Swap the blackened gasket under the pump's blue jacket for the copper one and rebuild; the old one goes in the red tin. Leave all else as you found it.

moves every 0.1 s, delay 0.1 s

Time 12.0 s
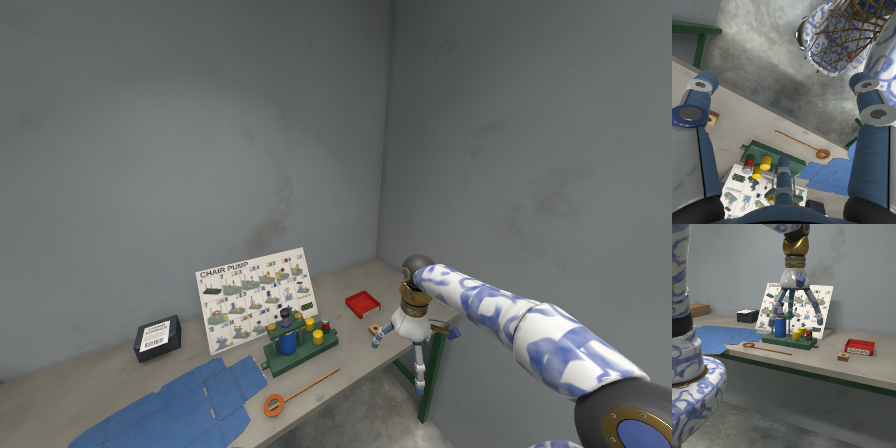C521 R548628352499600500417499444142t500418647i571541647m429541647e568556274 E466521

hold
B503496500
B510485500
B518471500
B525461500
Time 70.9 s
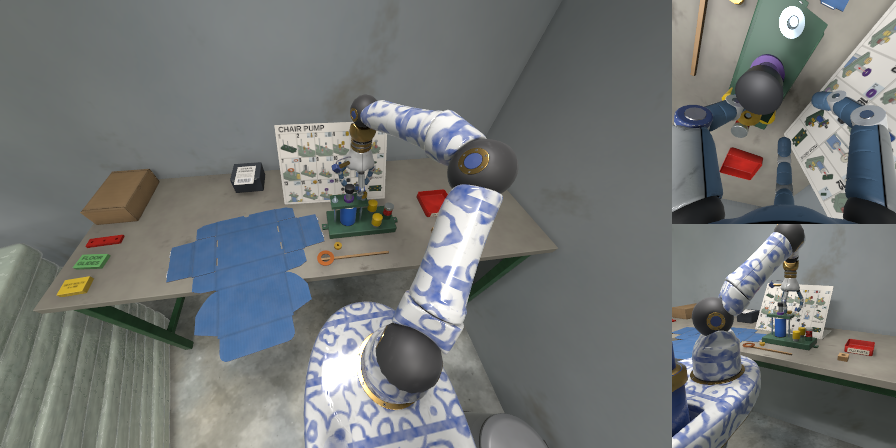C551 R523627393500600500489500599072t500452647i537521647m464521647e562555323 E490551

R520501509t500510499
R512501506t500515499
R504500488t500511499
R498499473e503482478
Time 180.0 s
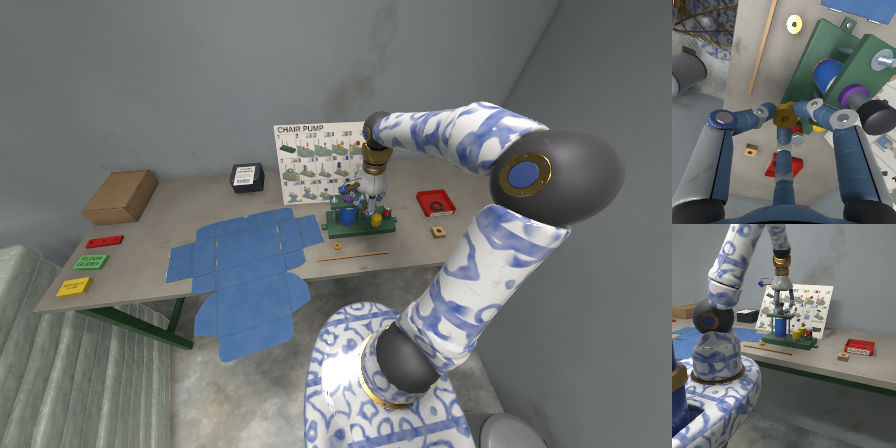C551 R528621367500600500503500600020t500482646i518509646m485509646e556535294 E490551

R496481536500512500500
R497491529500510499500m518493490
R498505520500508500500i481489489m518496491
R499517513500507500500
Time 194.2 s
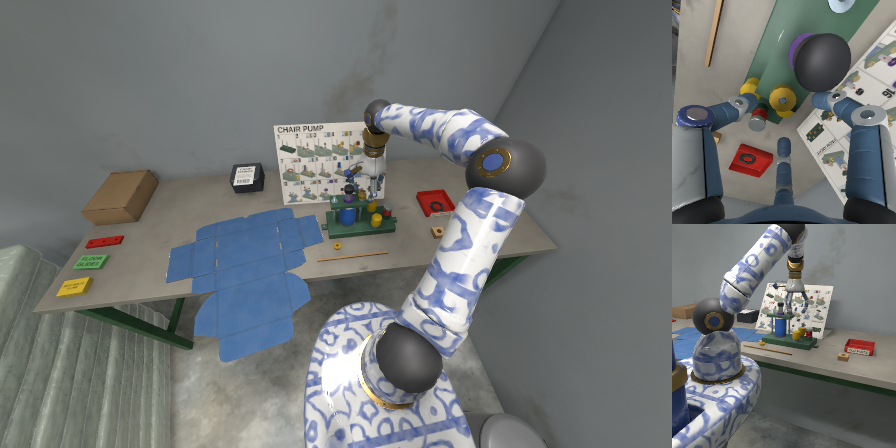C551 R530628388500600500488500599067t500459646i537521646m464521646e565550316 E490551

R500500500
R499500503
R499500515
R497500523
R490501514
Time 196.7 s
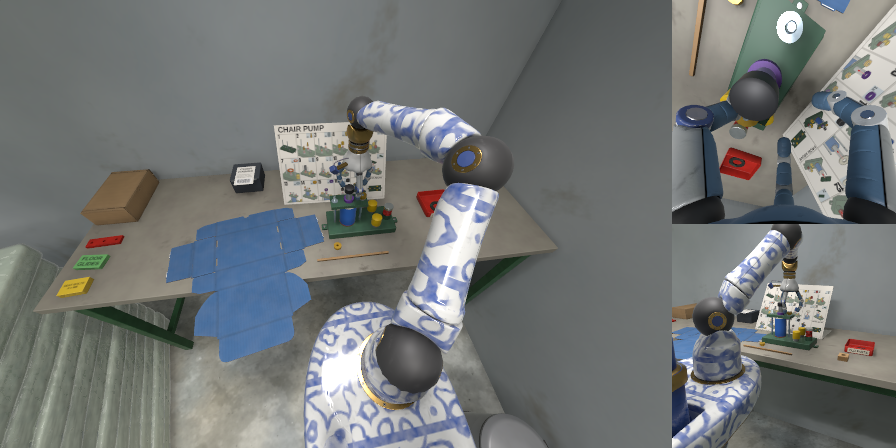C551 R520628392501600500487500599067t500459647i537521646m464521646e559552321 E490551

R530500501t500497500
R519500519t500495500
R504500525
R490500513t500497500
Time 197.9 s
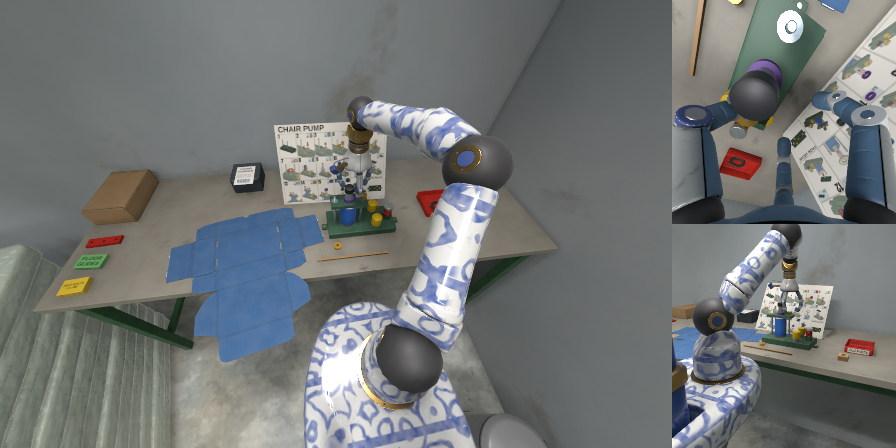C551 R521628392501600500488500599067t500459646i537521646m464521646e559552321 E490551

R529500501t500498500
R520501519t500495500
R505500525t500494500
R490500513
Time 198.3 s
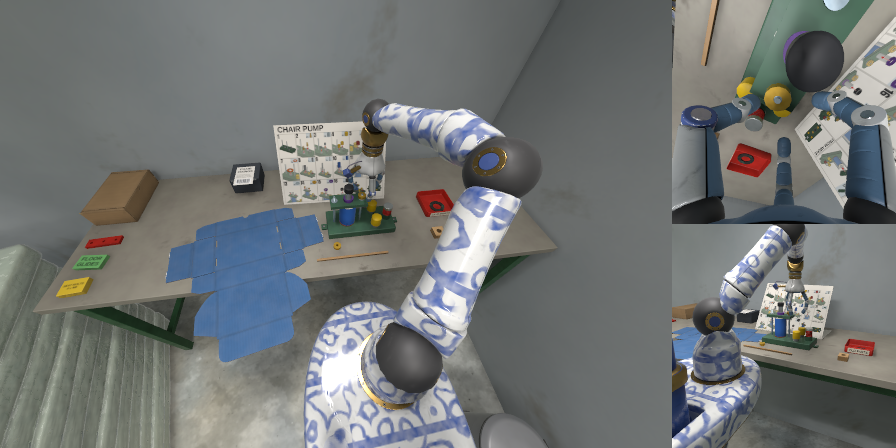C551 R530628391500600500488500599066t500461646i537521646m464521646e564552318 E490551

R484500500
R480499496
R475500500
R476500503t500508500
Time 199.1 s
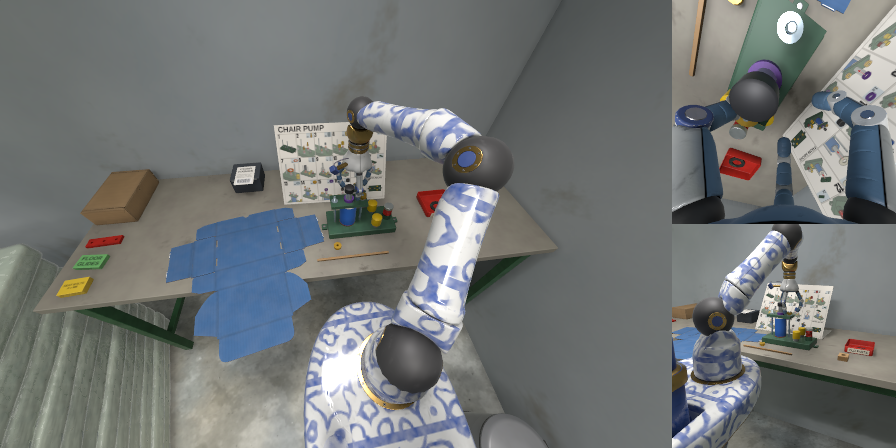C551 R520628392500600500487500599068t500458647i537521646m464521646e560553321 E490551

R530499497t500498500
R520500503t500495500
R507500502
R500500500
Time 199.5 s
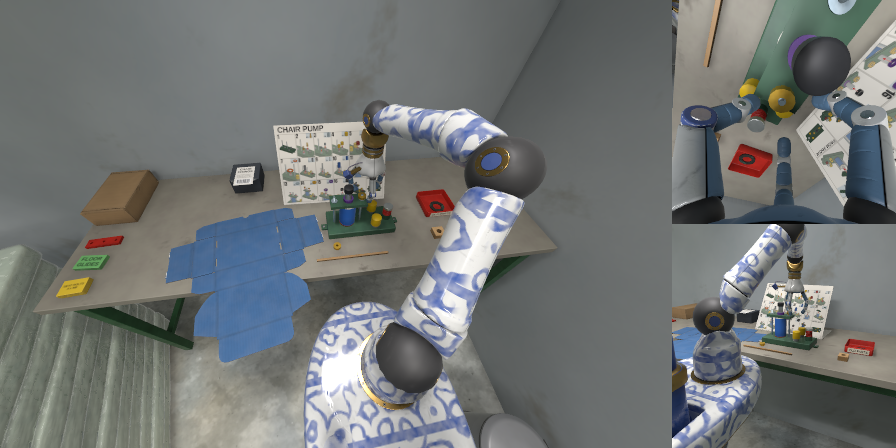C551 R530628388500600500488500599066t500461646i537521646m464521646e564550316 E490551

hold
R500497500t500503500i497499500m502498500
R499487500t500508500i492496500m507496500
R499475500t500511500i490494500m510494500
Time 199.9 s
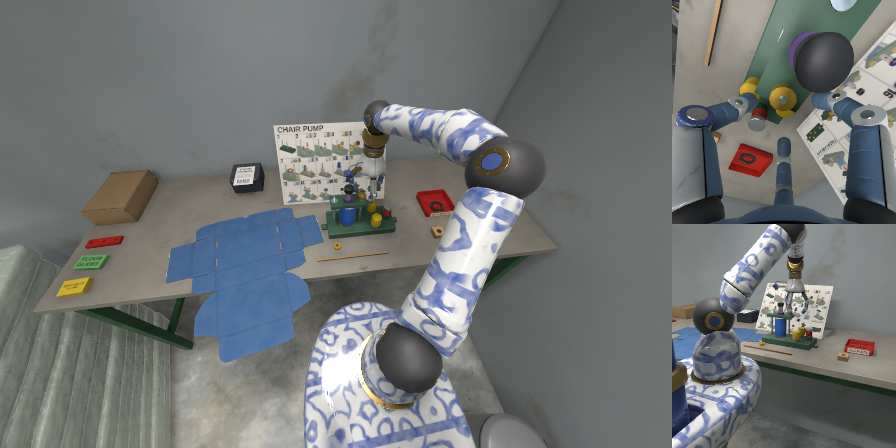C551 R530628388500600500488500599067t500459646i536521646m464521646e564550316 E490551

R500462499t500510500i490494500m510495500
R500455498t500502499i496498499m504498499
R497459495500502500500t500507498i490494497m510494497
R492470491500503500500t500499500i500499500m499500500
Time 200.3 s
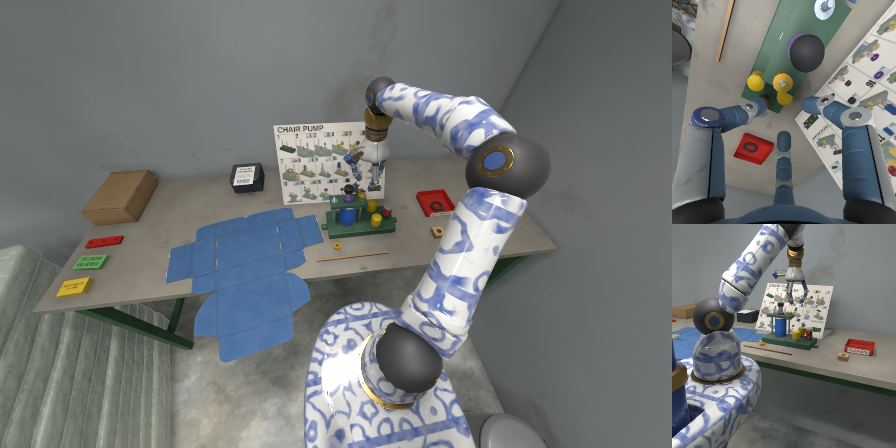C551 R530613388500600500488500599044t500470646i526515646m474515646e562547313 E490551

R485488483500504500500t500505500i494496499m506497499
R479505476499505500500t500499502i502501502m498501502e490486482
R475517469499505500500t500502500i496498500m504498500e489485480
R471524466500505500500t500499501i502502501m498501501
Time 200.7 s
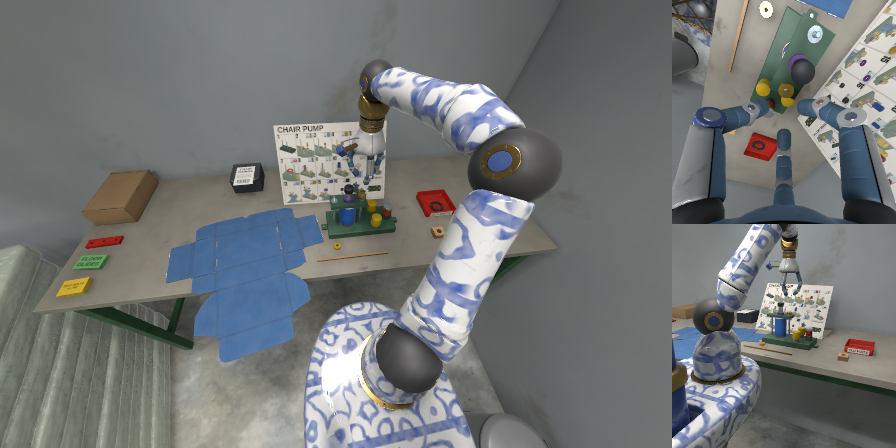C551 R524607381500600500494500600035t500473646i522512645m478513645e558542307 E490551

R472529466500505500500
R474534468499506500500
R477539473499505501500
R481544478500504501500
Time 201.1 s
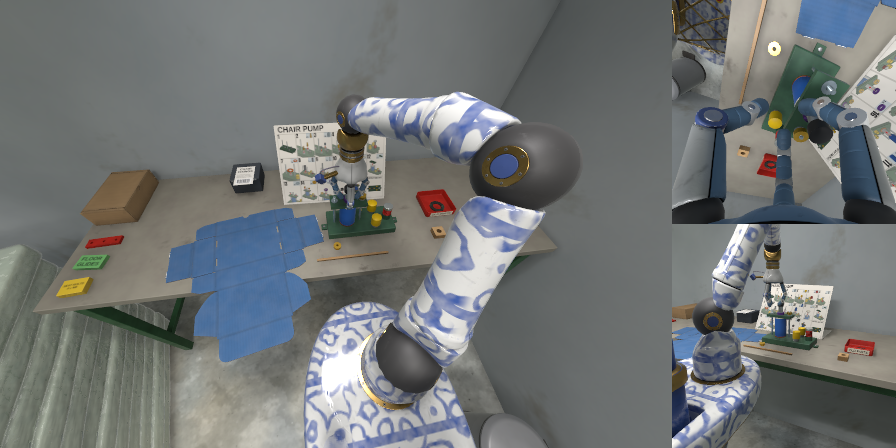C551 R512619367501600500502500600038t500472647i523514646m477513646e554537300 E490551

R487547484
R490550488
R493550492
R495547495e497512523
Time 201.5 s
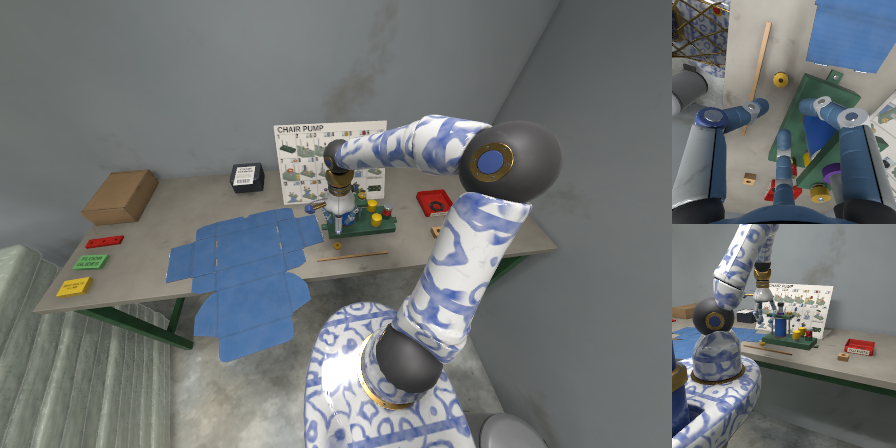C551 R506640360501600500505500600039t500472647i524514646m476514646e553539305 E490551

R498537498
R499525499
R500512499e504507508
R500503500e504504503
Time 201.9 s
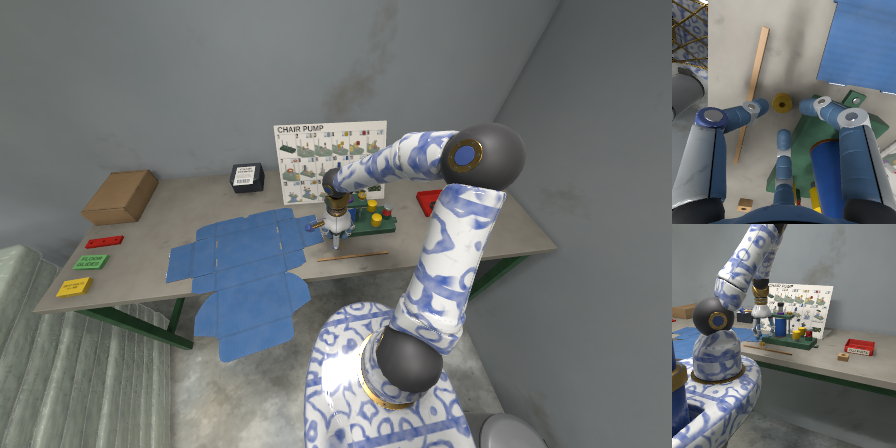C551 R504656358500600500505500600039t500472647i524514646m476514646e552544314 E490551

hold
hold
R502503500
R503506499
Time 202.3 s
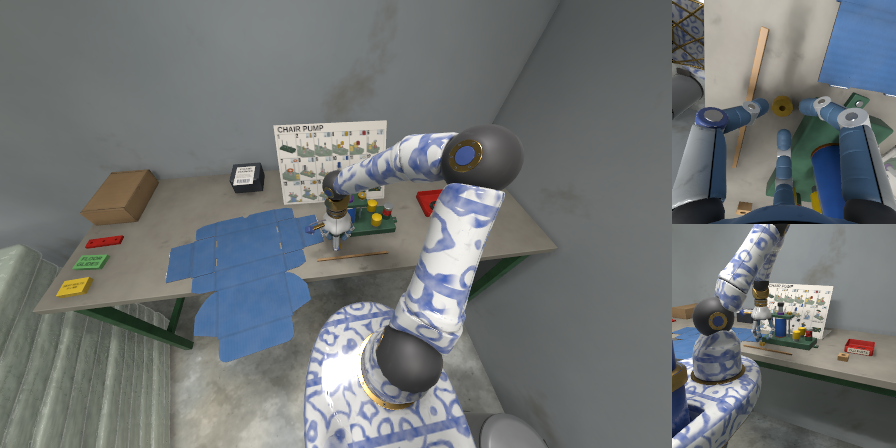C551 R504657358500600500505500600039t500472647i524514646m476514646e553545315 E490551

R502511499e505507508
R500514500e507511512
R500513501e505509510
R500509500
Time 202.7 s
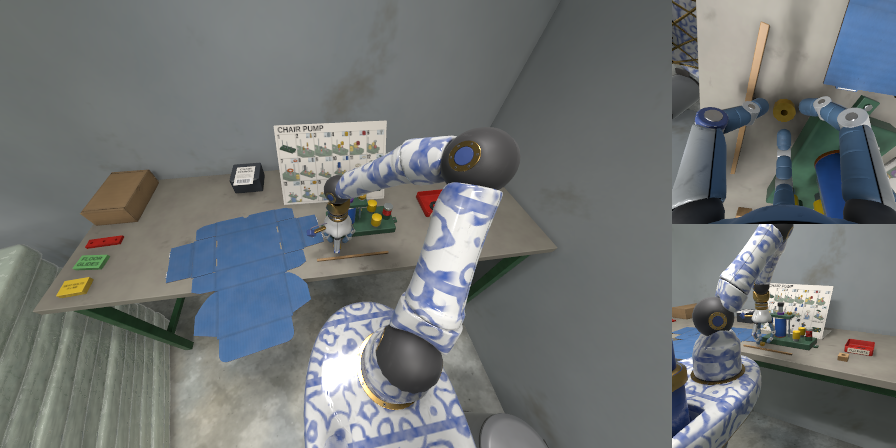C551 R505662358500600500505500600039t500472647i524514646m476514646e554548318 E490551

hold
hold
R500500500
hold
Rt500503500i498499500m501499500
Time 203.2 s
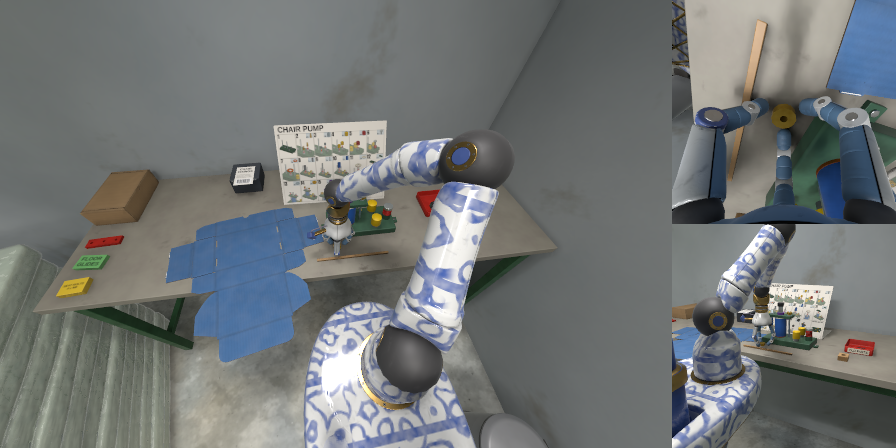C551 R505664358500600500505500600039t500472647i524514646m476514646e555549319 E490551

Rt500505500i496498500m503498500
Rt500505500
Rt500505500i496497500m503498500
Rt500505500i496497500m503498500
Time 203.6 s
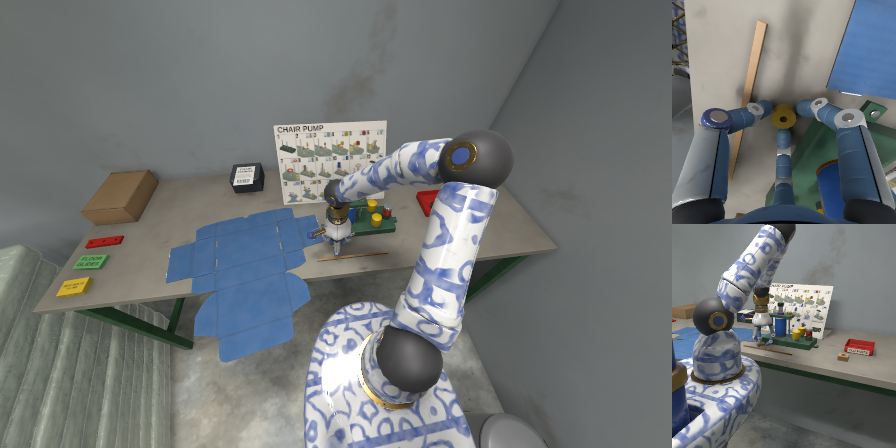C551 R505664358500600500505500600031t500477647i520512646m479512646e555549320 E490551

Rt500505500i496497500m503498500
Rt500505500i496498500m503498500
Rt500500499i501500500m504498501
Rt500503498i497498498m502499499
Rt500509496i489493494m509495495
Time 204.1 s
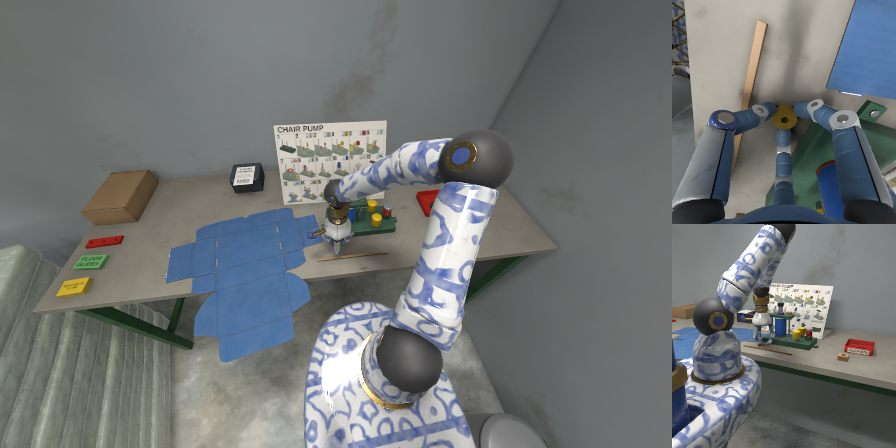C551 R505664358500600500505500600024t500481647i518511647m482510647e555549319 E490551

Rt500513495i485491493m512493493
hold
Rt500511495
hold
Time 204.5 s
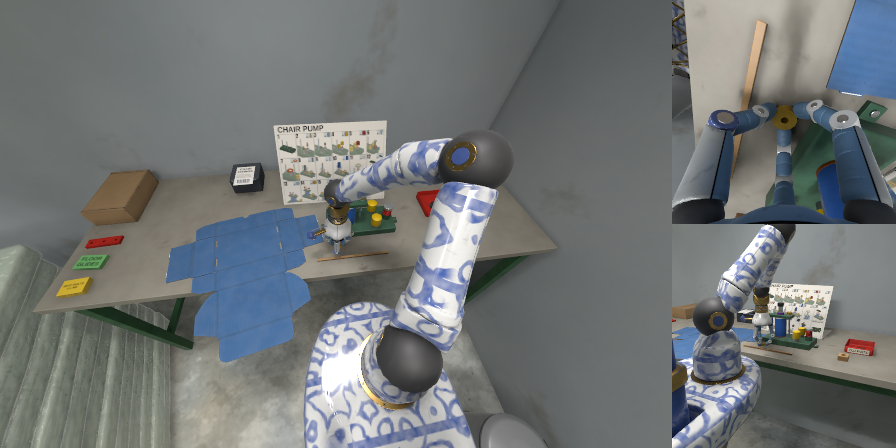C551 R505664358500600500505500600022t500483646i516510646m483510646e555549320 E490551

hold
R500496500
R500491500
R500481499
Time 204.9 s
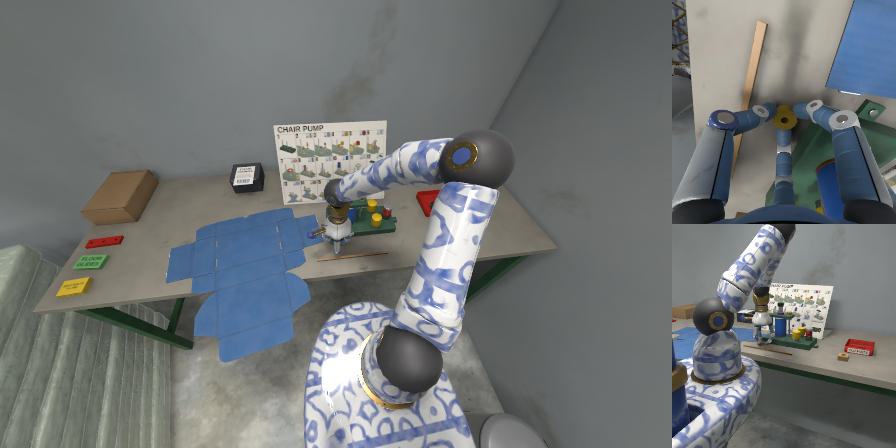C551 R505663358500600500505500600022t500483646i516510646m483510646e555549319 E490551

R500470500
R500458503500497500500
R499450507500493500500t500512495i486490492m513492493
R499449511499490500500t500513494i484488491m515491492
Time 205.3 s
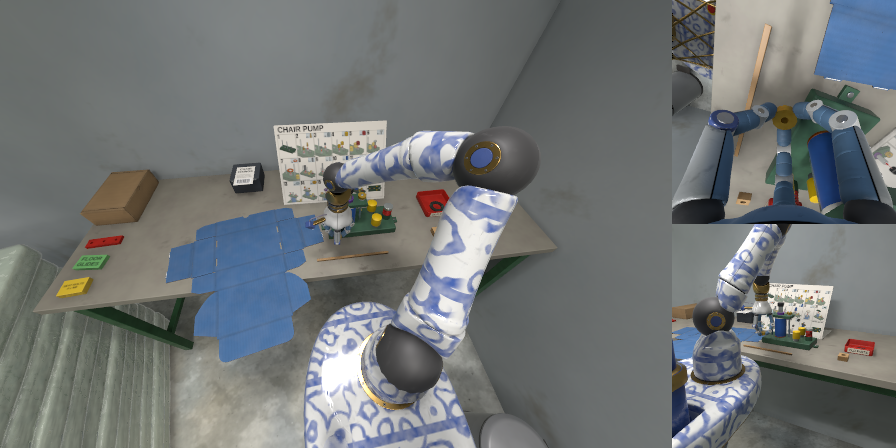C551 R505648359500600501502499600022t500483646i516510646m483510646e556544313 E490551

R498450516499488500500t500515493i482487489m517490490
R498449519500488500500
R498449519500489500500
R498448519500489500500i482488489m516490491
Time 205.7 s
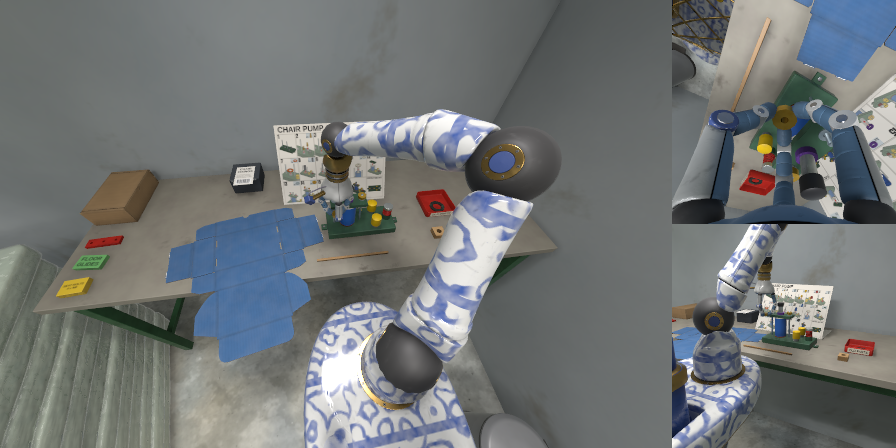C551 R504626366500600500486499599021t500483646i516510646m484510645e558542308 E490551

R498449520500489499500
R497448521500489499500
R498450520500489500500
R499459518500488500500
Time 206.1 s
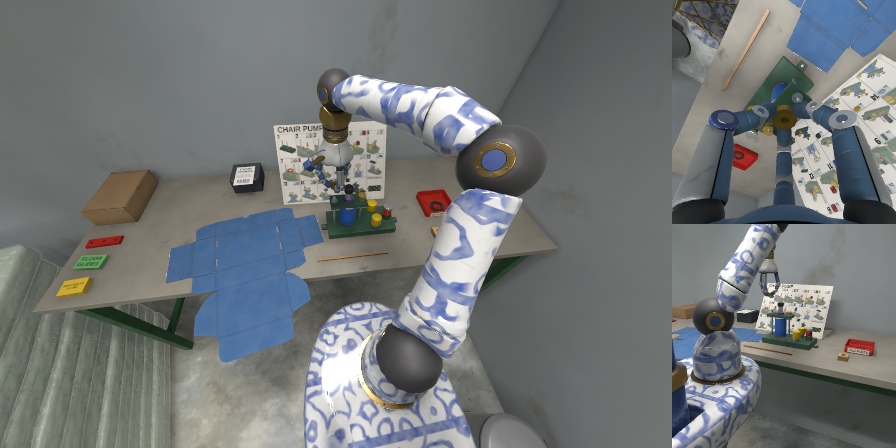C551 R503604374500600500470500595021t500483646i516510646m484510645e556543310 E490551

R499471515500488499500
R498484512500490499500
R499498510500493500500
R500515507500492500500
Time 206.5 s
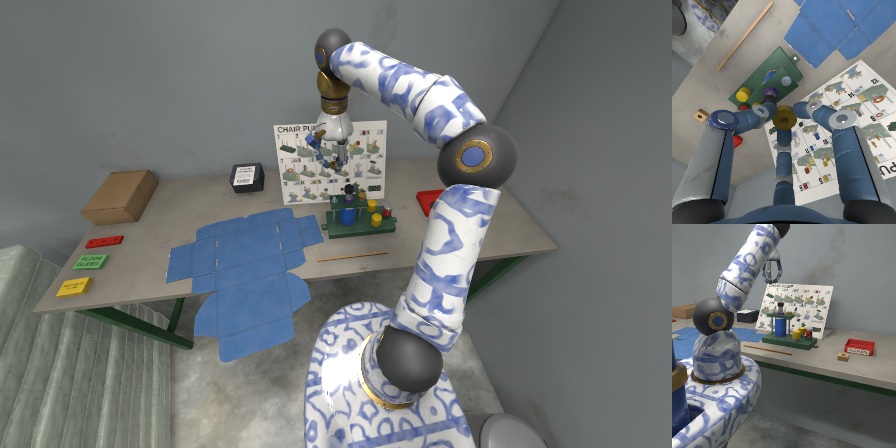C551 R503594380500600500455500589021t500483646i516510646m484510645e552546316 E490551

R500531506500491500500
R500539503
R500540501
R500537500501500500500
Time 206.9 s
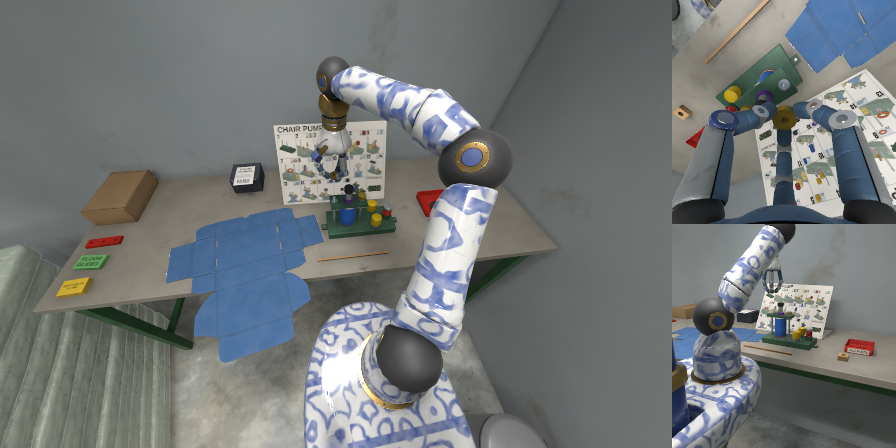C551 R503607382500600499447500585021t500483646i516510646m484510645e554549320 E490551

R500534500e505504503
R500525500m515489491e502503502
R500515500
R500508500t500513494i485489491m512491493
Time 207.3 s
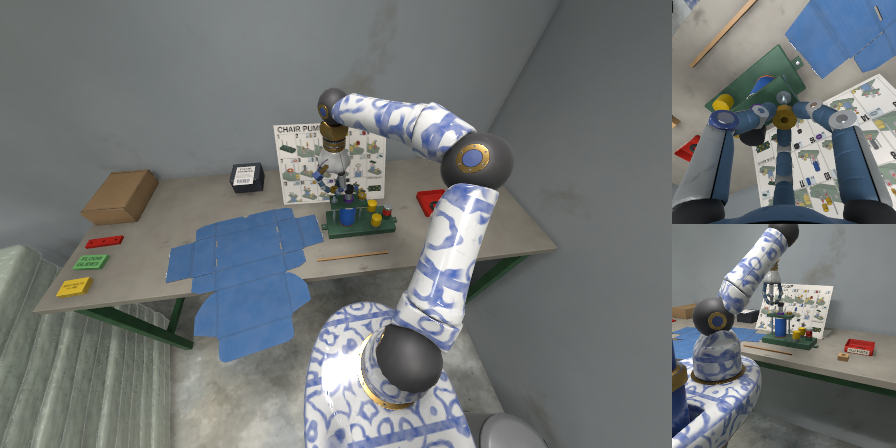C551 R503620382500600500447500585021t500483646i516510646m483509645e557551321 E490551

Rt500511495i488491493m510493495
hold
R500499499
hold
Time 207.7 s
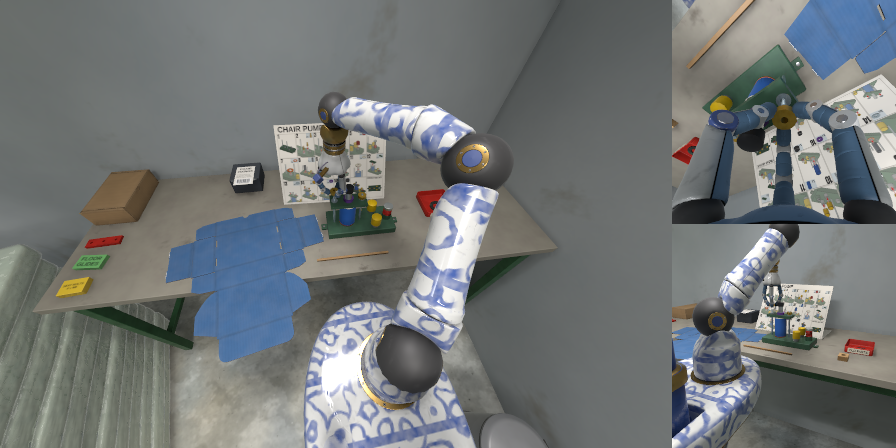C551 R502621382500600500447500585021t500482647i516510646m483509645e557552322 E490551

R501500499
R501502499
R501503500
R500505500
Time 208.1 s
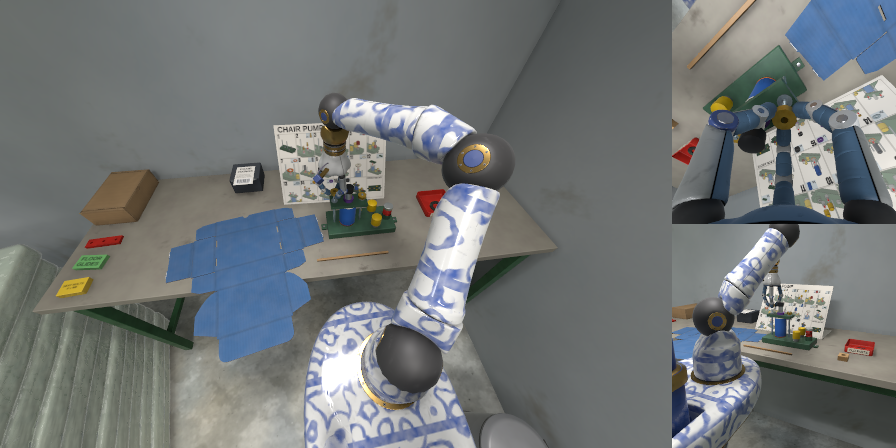C551 R503622381500600500447500585021t500482647i516510646m483509646e557552321 E490551

R500505500
R500505500
R500505500
R500505500
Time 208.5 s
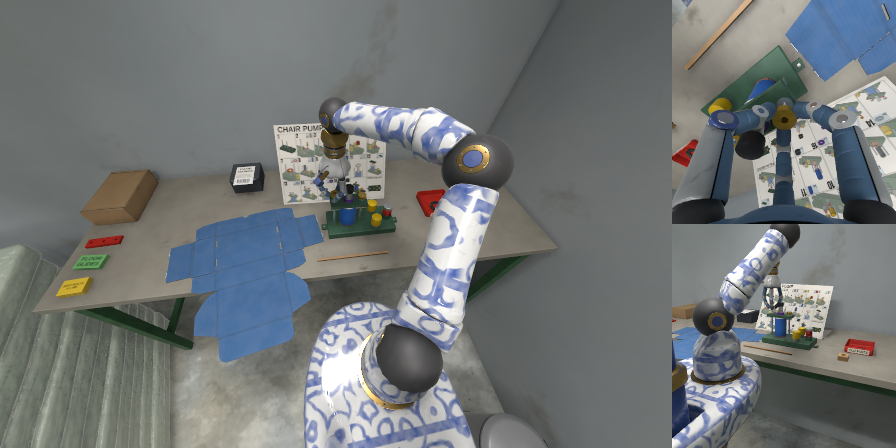C551 R503624381500600500447500585021t500482647i516510646m483509646e558552322 E490551

R500505500
R500506500
R500506500
R500505500500501500500
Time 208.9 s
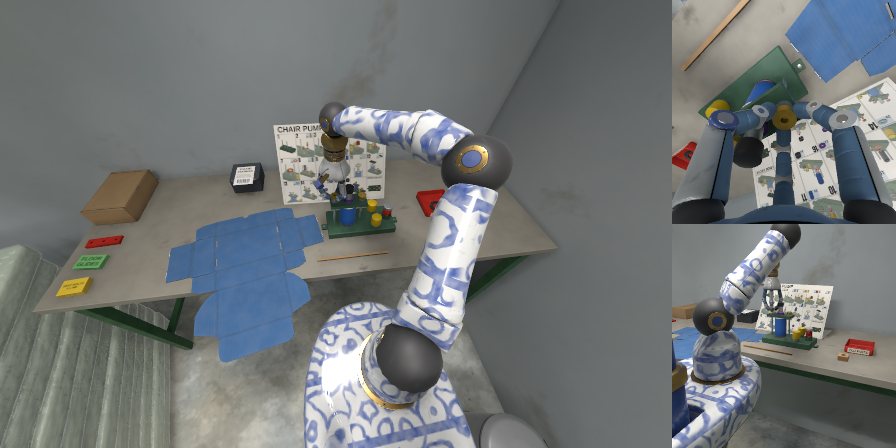C551 R503627381500600500447500585021t500482646i517510646m483509646e558553322 E490551

R500502500500507500500
R501500499500513500500
R501500499500516500500i488490493
R500500500500515500500i486489492m511491494
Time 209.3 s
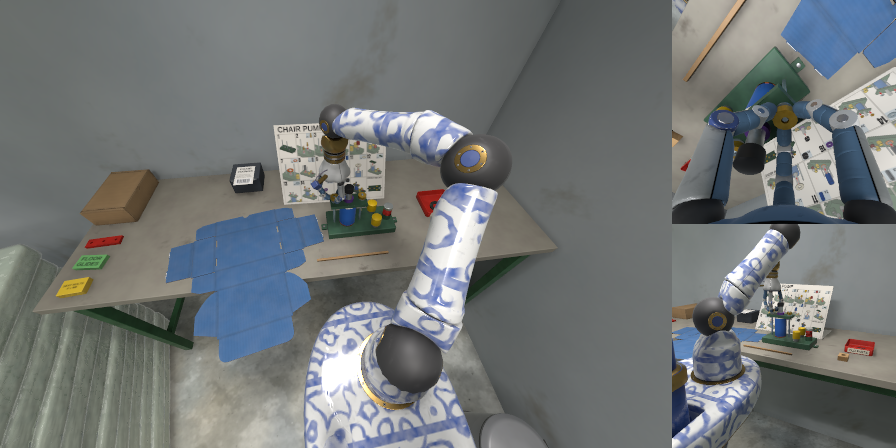C551 R503628381500600500458500591022t500483646i517510646m483510646e557553322 E490551

R500500500500509500500t500512494i484488491m513490493
Rt500514493i482488490m514489492
R500500500500501500500t500510495i486491493m509491495
hold
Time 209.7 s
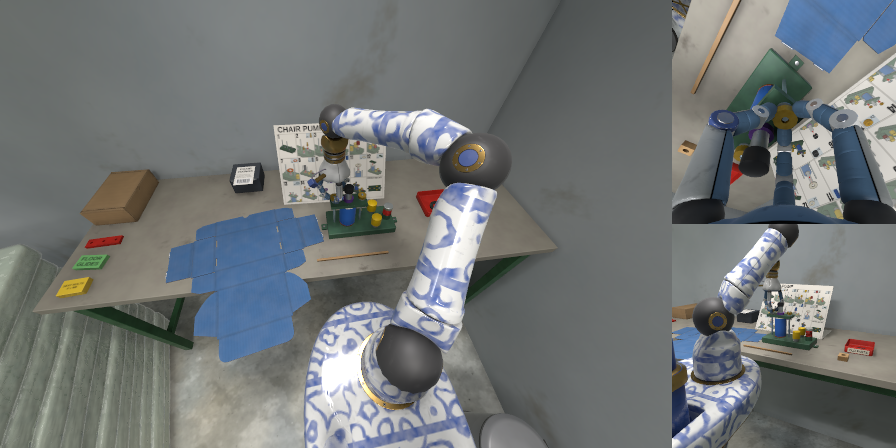C551 R503628381500600500469500595021t500483646i517509646m484510645e556552322 E490551

Rt500508497i490493495m507494496
R501500500500502500500t500503499i496498499m503498499
R502500501500503500500t500500499i501500500m500501500
R503500502500504500500t500499500i501501500m499501500
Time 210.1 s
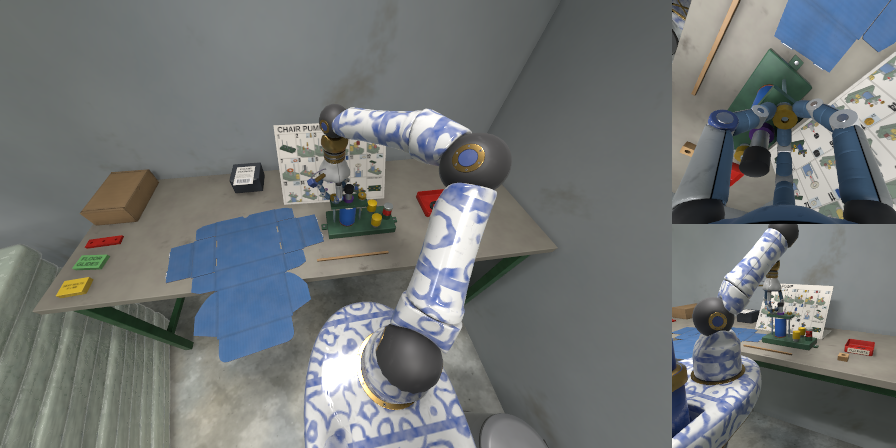C551 R503628382500600500471500596023t500482647i518509647m483510646e556552322 E490551

R503500503500504500500t500499500i501501500m498501500
R503500503500504500500t500498500i501501499m497501500
R503500503500504500500t500494499i503503499m494503500
R503500503500505500500t500487499i509506499m490505500
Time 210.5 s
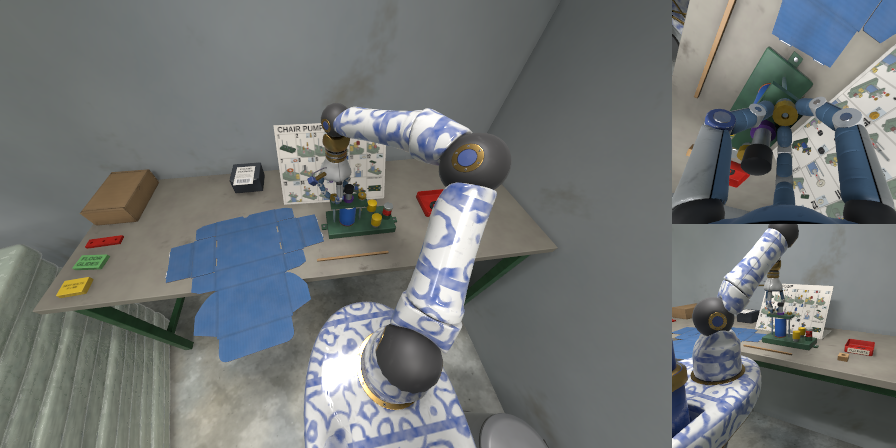C551 R504628383500600500476500597029t500479647i522511647m481511646e556552322 E490551

R503500503500505500500t500481499i515510499m486508500
R503499504500504500500t500483500i514509500m485508501
R504499504500504500500t500491501i508505501m490505501
R504499504500504500500
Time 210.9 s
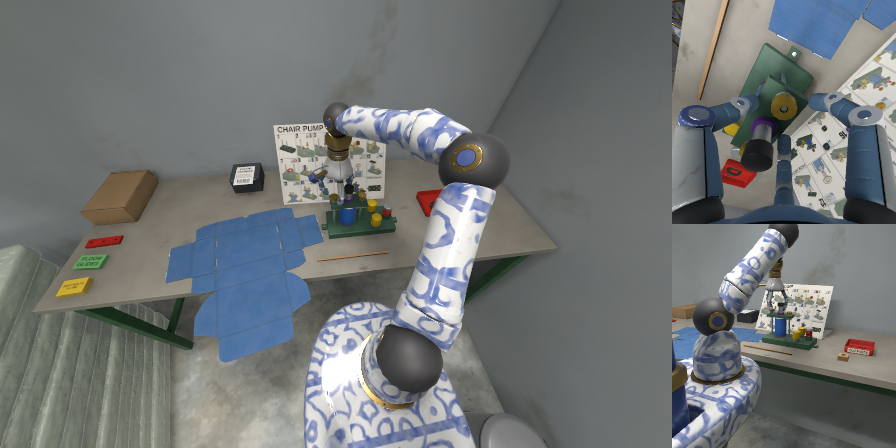C551 R505627384500600500483500599064t500459646i535520646m467519646e556552322 E490551

R503499505500504500500
R501500515
R498500524
R491500515
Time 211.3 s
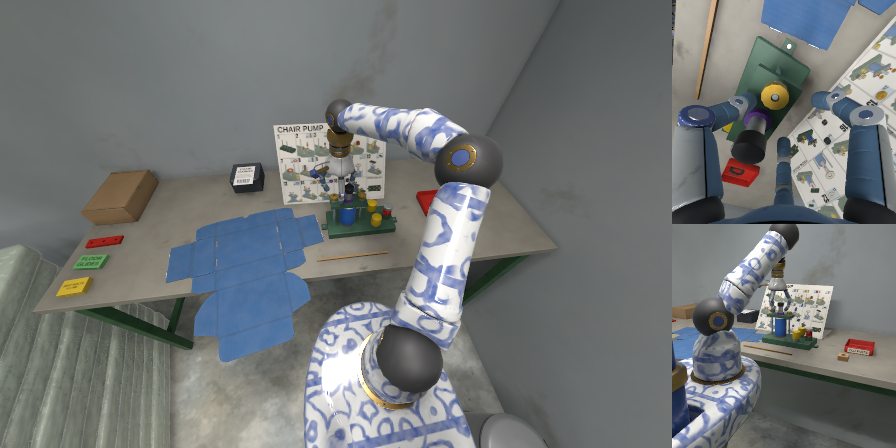C551 R506627389500600499488500599067t500458647i537521647m464521647e556553324 E490551

R485500501
R480499497
R475500500501501501500t500504499
R478500503t500511499
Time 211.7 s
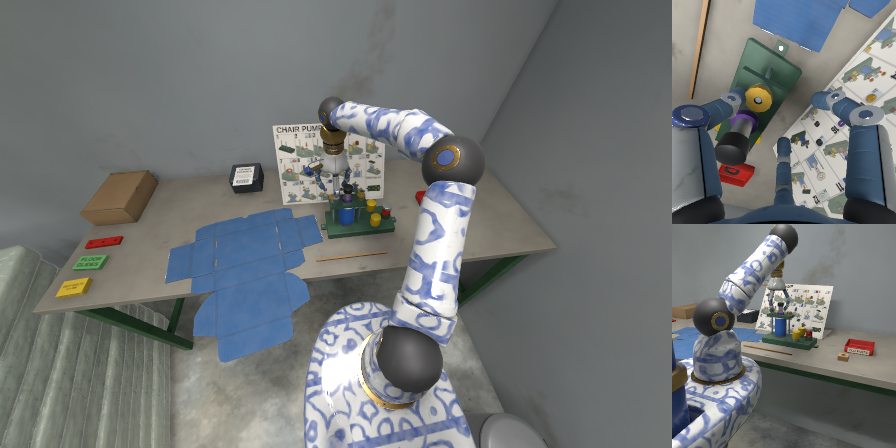C551 R501627391500600499486501599075t500447648i537521647m464521647e552556328 E490551

R487500502t500515498
R498500488t500513498
R509500475t500509498
R523499482t500503500
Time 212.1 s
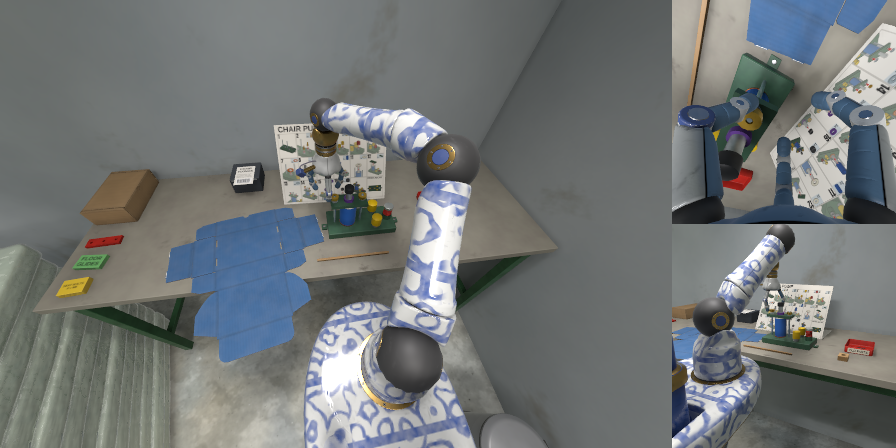C551 R497628387500600500488500599065t500462646i537521647m464521647e550556328 E490551

R530499499t500497501
R521500517t500495502
R505500525t500495501
R491501515
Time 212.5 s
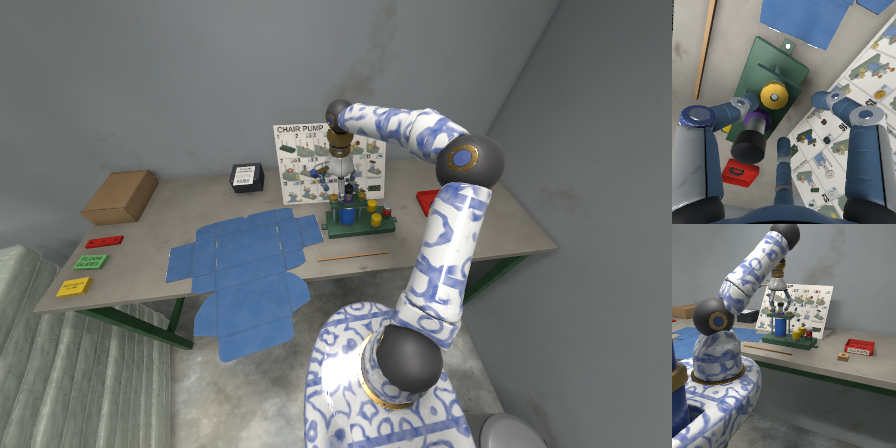C551 R506627389499600500488500599066t500460647i537521647m464521647e556554324 E490551

R485501501
R480499496
R475500500
R479500504t500511499
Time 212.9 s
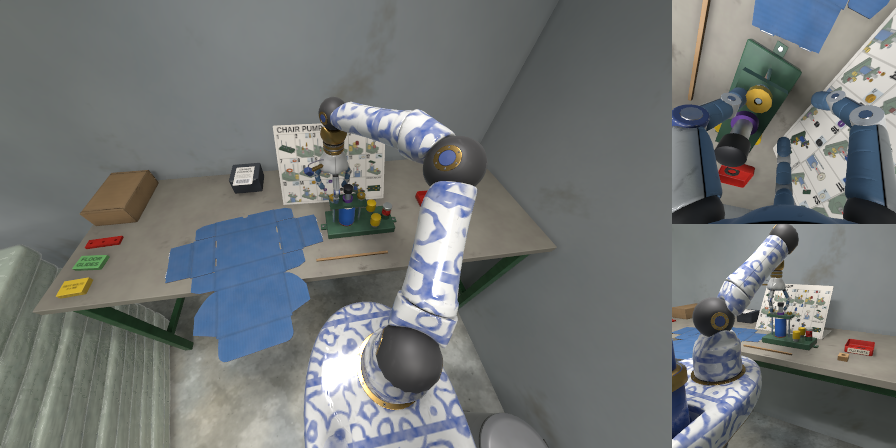C551 R501627390500600499487501599074t500448647i537521647m464521647e552556328 E490551

R487500502t500514499
R498500487t500513499e501489491
R509500475t500509499
R522499482t500502500
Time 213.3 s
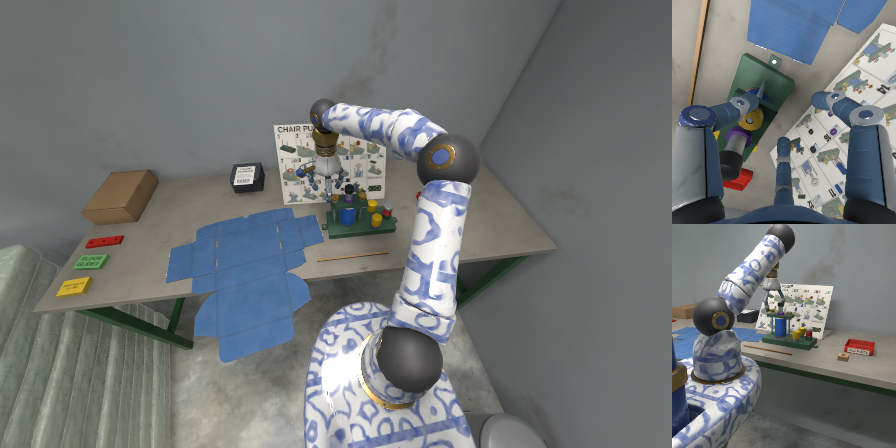C551 R497628387500600500488500599065t500462646i537521647m464521647e550556327 E490551

R530500500t500497500
R521500518t500495501
R506500525t500496500
R492500515
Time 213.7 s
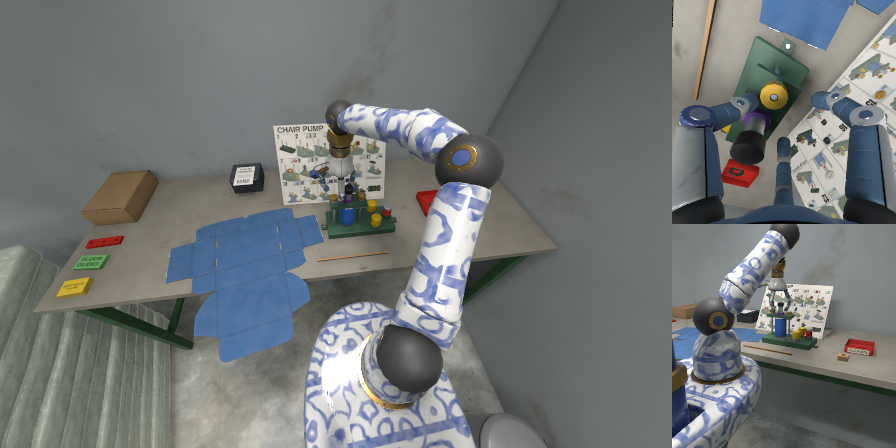C551 R506628389499600500488500599067t500460647i537521647m464521647e556553324 E490551

R485500501
R479499496
R475500499
R478500503t500511500
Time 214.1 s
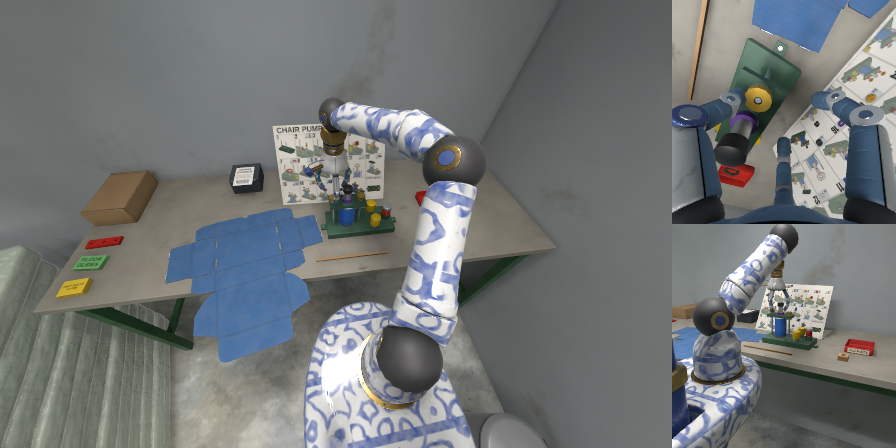C551 R501628391500600500486500599075t500447647i537521647m464521647e552556328 E490551

R487500502t500514499
R498500488t500513499
R509500475t500509499
R523499482t500502500
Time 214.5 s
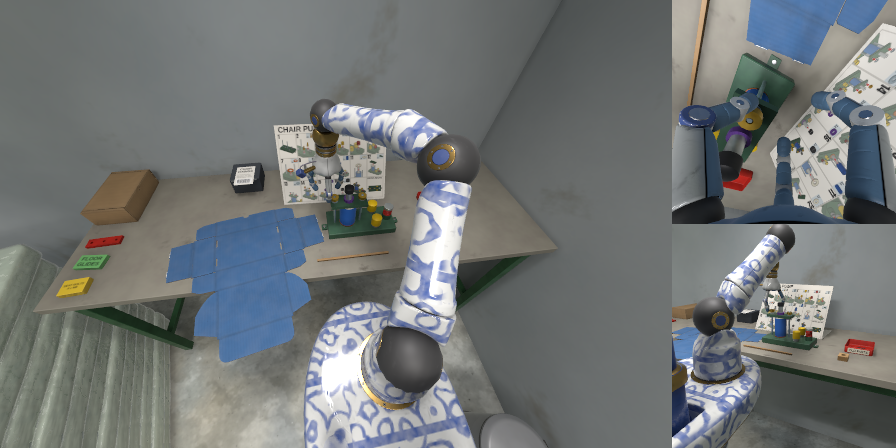C551 R497628387500600500488500599065t500462646i537521647m464521647e550556328 E490551

R530499497t500497500
R522500504t500495501
hold
Rt500498500
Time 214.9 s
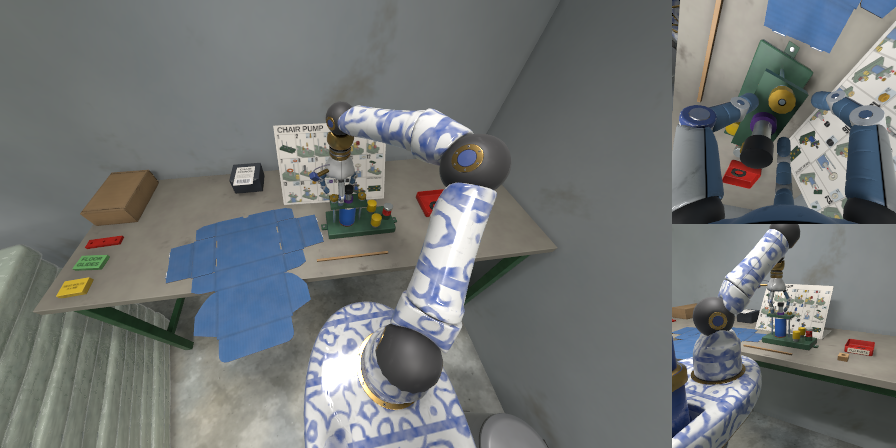C551 R506628385499600500488500599067t500460647i537521647m464521647e557552322 E490551

hold
R500500502
R499500514
R498500523
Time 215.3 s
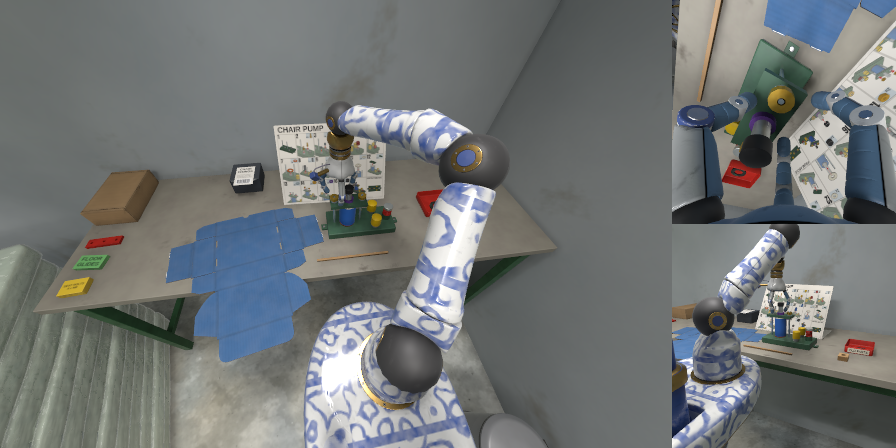C551 R506628386500600500488500599067t500458647i537521647m464521647e557553323 E490551

R492501515
R485500501
R480499497
R475500500
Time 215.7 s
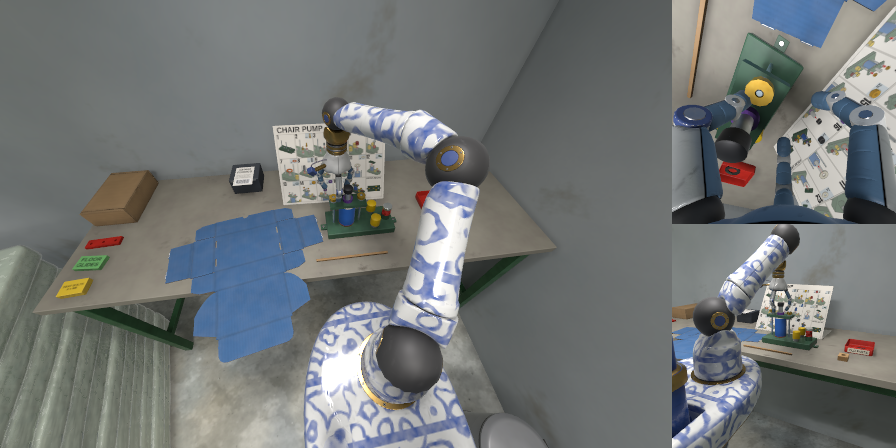C551 R503628391500600499487501599072t500452647i537521647m464521647e553557328 E490551

R479500503t500511500
R487500502t500515499
R498500488t500513499
R509500475t500509498e510482480
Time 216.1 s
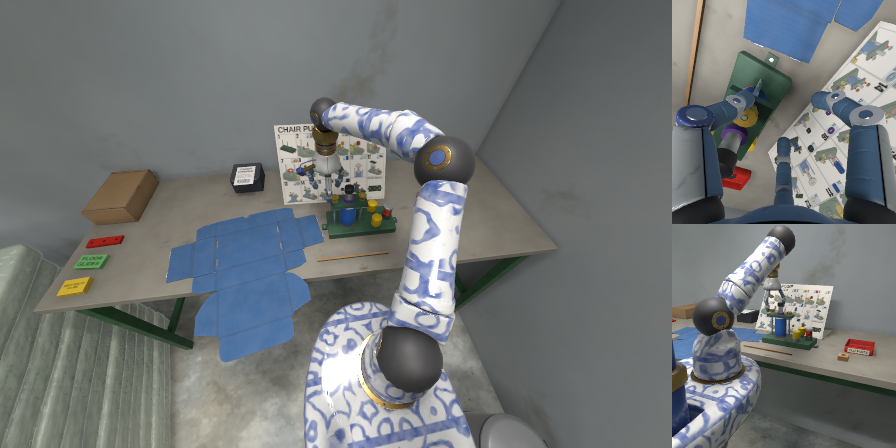C551 R496628390500600500488500599067t500458647i537521647m464521647e549557329 E490551

R523499482t500503499e515484480
R530499499t500497501e516495490
R521500518t500495501
R506500525t500495501
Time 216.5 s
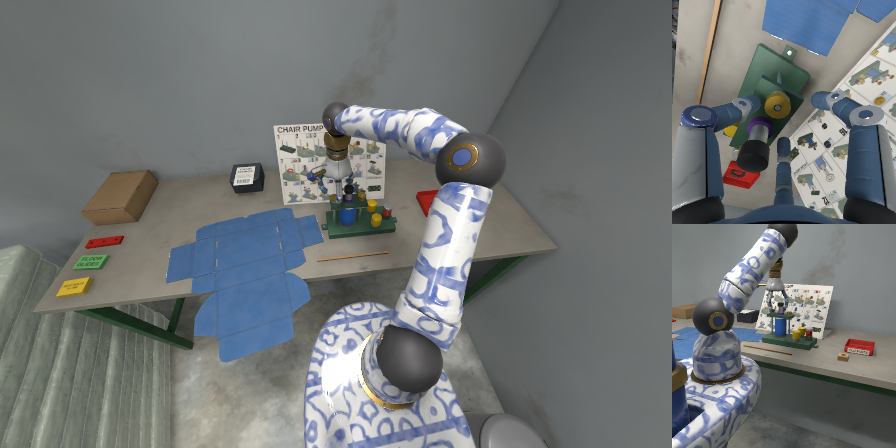C551 R506628386500600500488500599065t500462646i537521647m464521647e555552322 E490551

R491501515
R485500501500500499500
R479499496
R475500499
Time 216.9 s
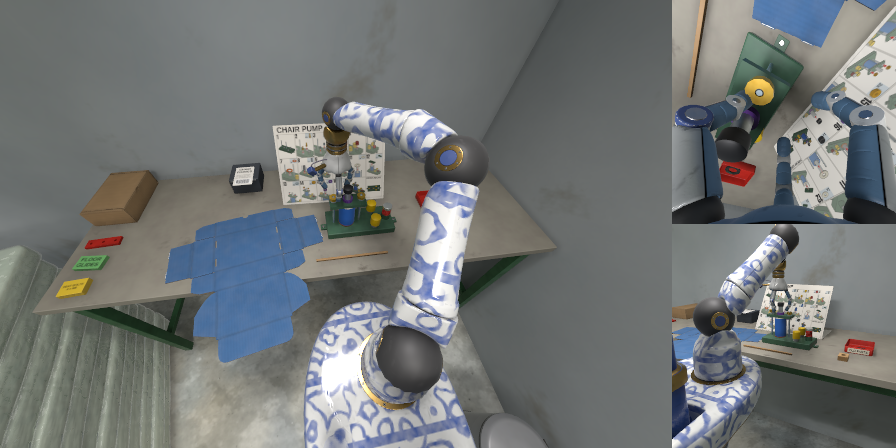C551 R503628391501600499487501599071t500452647i537521647m464521647e552556327 E490551

R478500503t500510499
R487500503t500514499
R498500488t500513498
R508500475t500510498
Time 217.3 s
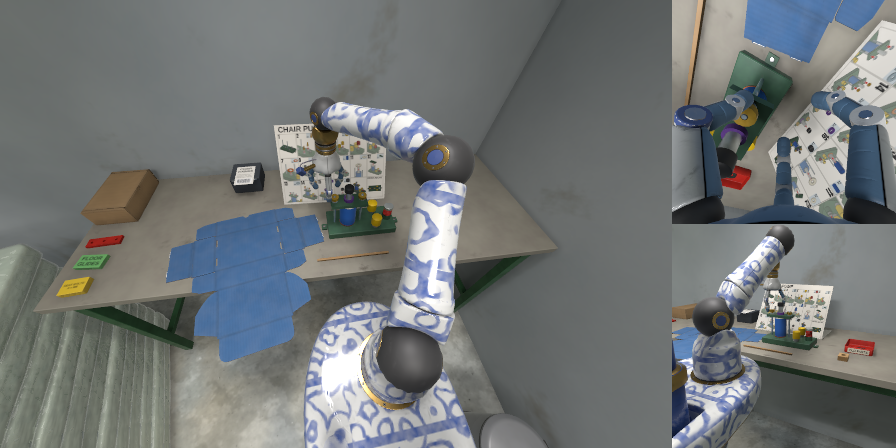C551 R496628390500600500488501599068t500457647i537521647m464521647e549557329 E490551

R522499482t500504499
R530500500t500497501
R521500517t500495501
R506500524
